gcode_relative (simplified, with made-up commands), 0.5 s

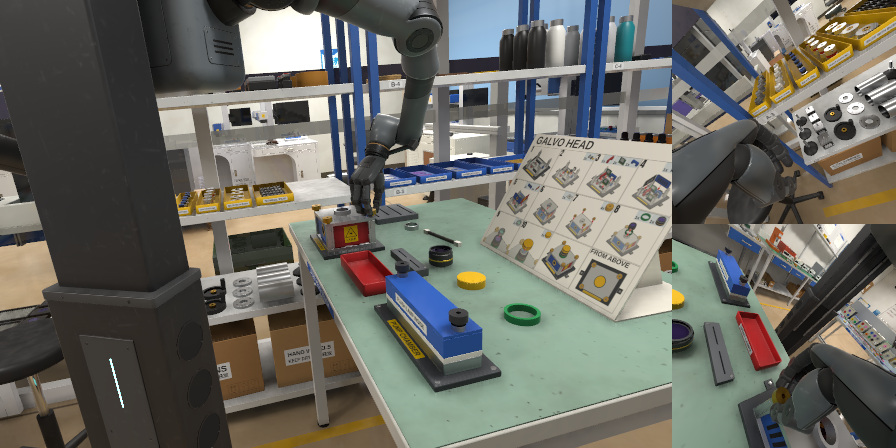R 433 -276 109, 0 1 -100, -92 39 0, 19, tips 17 28 123, 25 64 124, 6 64 124, -13 40 66. L 301 375 88, 0 -1 -100, -71 -70 1, 12, tips 16 -32 123, 25 -61 124, 6 -61 125, -13 -40 67. Base. Camera -589 -522 377, 91 31 -28, 30 -95 -8

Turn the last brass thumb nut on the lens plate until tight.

T1 G91 G1 X-1.5 Y1.8 Z-0.5 A0.0 B-0.2 C-46.2 S1.7
T1 M100 (thumb) 1.5 12.5 -3.7
T1 M100 (index) -0.6 -6.3 -2.0
T1 M100 (middle) 0.0 -6.9 -2.6
T1 M100 (ring) 0.2 0.0 -2.9
